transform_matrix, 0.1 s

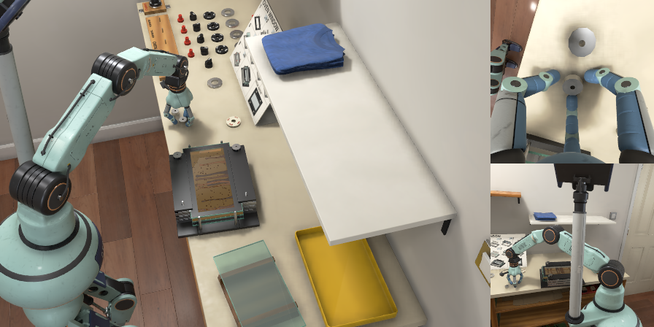R 410 486 15, 1 1 -100, 100 0 1, 39, tips 0 -28 146, 24 14 147, -24 13 146. Base. Camera 296 -1136 1491, 14 67 -73, 97 -24 -3
matrix: -0.001 1.000 0.009 0.410 1.000 0.001 0.005 0.486 0.005 0.009 -1.000 0.015; gripper: 0.039; thumb: 0.000 -0.028 0.146; index: 0.024 0.014 0.147; middle: -0.024 0.013 0.146
base: 0.000 0.000 0.000

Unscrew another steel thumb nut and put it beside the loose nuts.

matrix: -0.001 1.000 0.009 0.410 1.000 0.001 0.005 0.486 0.005 0.009 -1.000 0.022; gripper: 0.041; thumb: 0.000 -0.029 0.146; index: 0.025 0.015 0.147; middle: -0.026 0.014 0.146
